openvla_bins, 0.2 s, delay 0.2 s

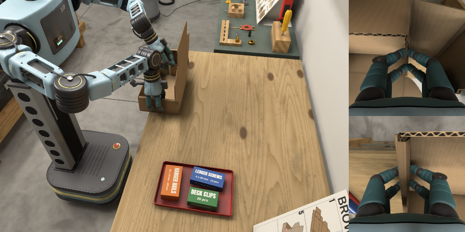R -67 -36 1125, 10 76 64, 18 -65 74, 5, tips 18 -10 129, 19 11 128, -19 11 129, -19 -10 129. L -23 -228 1264, 51 69 51, 20 -67 71, 0, tips 18 6 131, 19 -7 131, -19 -4 129, -19 6 130. Base. Camera 1675, -2 -69 -73

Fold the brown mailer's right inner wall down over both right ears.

128 129 128 132 143 111 10 129 127 128 128 129 128 128 129 129 128 126 129 128 128 128 128 128 128 0 128 128 128 128 128 128 128 128 128 128 128 128 128 128 128
